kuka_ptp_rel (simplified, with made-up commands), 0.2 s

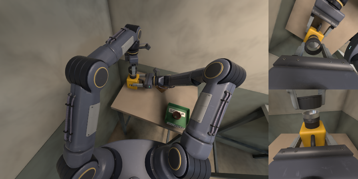R joints 9 44 5 98 76 56 39, 547 -32 883, 27 94 -21, 96 -28 0, 78. L joints -38 51 -18 50 -4 89 122, 553 -10 979, 0 0 -100, -99 -12 0, 57. Torso joints 401. Base. Camera 49 -4 1408, 62 -2 -79, -3 -100 0

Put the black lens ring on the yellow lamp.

R: GRIP(65.5)
L: PTP_REL {A1 -0.07, A2 0.06, A3 0.01, A4 0.65, A5 0.02, A6 -0.68, A7 0.14}
L: GRIP(45.5)
